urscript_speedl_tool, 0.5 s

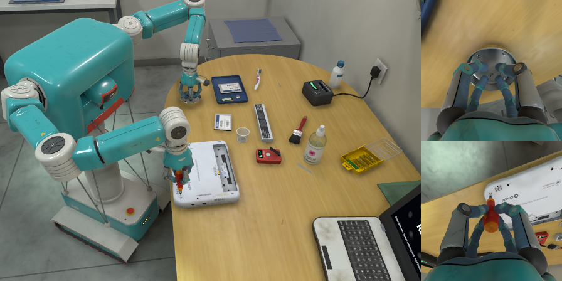R -71 790 659, 2 100 2, 83 -3 56, 17, tips 0 -16 121, 14 0 122, 0 14 122, -16 0 122. L -63 898 1207, 0 100 0, 16 0 -99, 22, tips 0 17 123, 18 0 123, 0 -18 123, -18 0 123. Base. Camera 1674, 2 69 72, 100 -3 0

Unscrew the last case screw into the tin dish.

speedl(in_tool([-0.003, 0.002, 0.005, 0.00, -0.05, 2.18]), a=5) # right
rq_move(251) # right
set_thumb([0.000, 0.000, 0.000]) # right
set_index([0.000, 0.000, 0.000]) # right
set_middle([0.000, 0.000, 0.002]) # right
set_ring([0.000, 0.000, 0.000]) # right
speedl(in_tool([0.000, 0.000, 0.000, 0.00, 0.00, 0.00]), a=5) # left
rq_move(211) # left
set_thumb([0.000, 0.000, 0.000]) # left
set_index([0.000, 0.000, 0.000]) # left
set_middle([0.000, 0.000, 0.000]) # left
set_ring([0.000, 0.000, 0.000]) # left
set_base([0.000, 0.000, 0.000])
